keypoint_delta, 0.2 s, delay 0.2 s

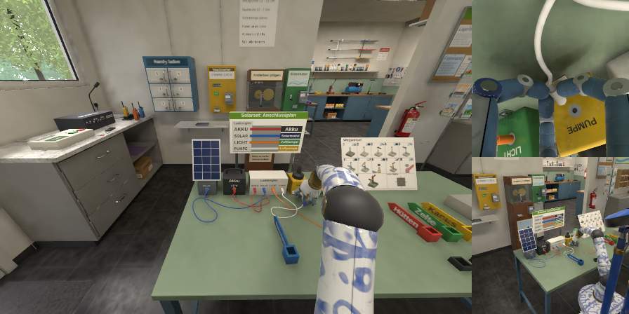R 343 544 630, 0 89 46, -44 -41 80, 8, tips 0 -10 130, 13 9 132, -10 0 130. Base. Camera 1328, 0 45 90, 100 0 0

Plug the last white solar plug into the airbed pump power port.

R499497502497494513501500499t500503498i491493494m507501496
